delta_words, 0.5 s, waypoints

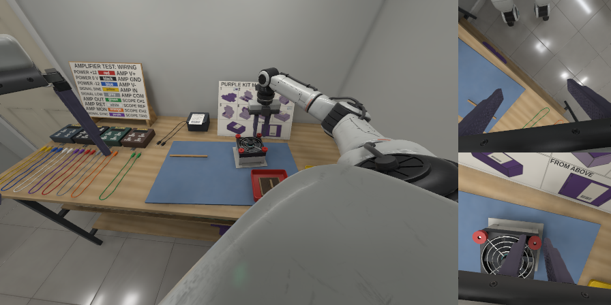R 147 441 608, 0 100 0, 100 0 6, 35. L -280 185 161, 0 100 0, -69 0 -73, 128. Base. Head -47 43. Camera 548, 0 68 73, 100 0 0

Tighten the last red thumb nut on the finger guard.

R right 0 ccw 6 close 35 B500500500
